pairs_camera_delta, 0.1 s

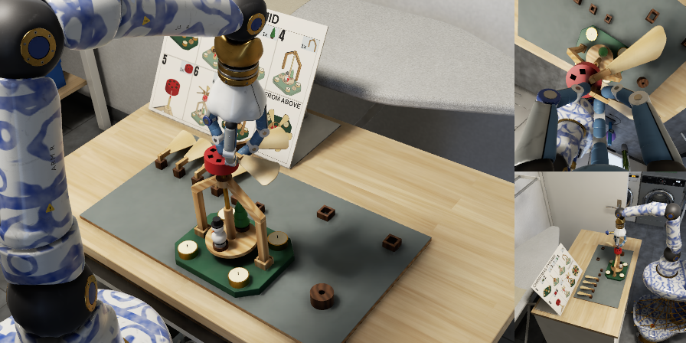R -35 -27 1189, -5 76 65, 76 45 -47, 15, tips 0 -25 147, 11 5 145, -9 4 145. Base. Camera 959, -8 -78 -61

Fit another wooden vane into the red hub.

position x=+0 y=+0 z=+0 grip=-15 thumb thumb_x=+0 thumb_y=+0 thumb_z=+0 index index_x=-2 index_y=+0 index_z=-1 middle middle_x=+2 middle_y=+0 middle_z=-1 | base forward=+0 left=+0 turn_left=+0.0
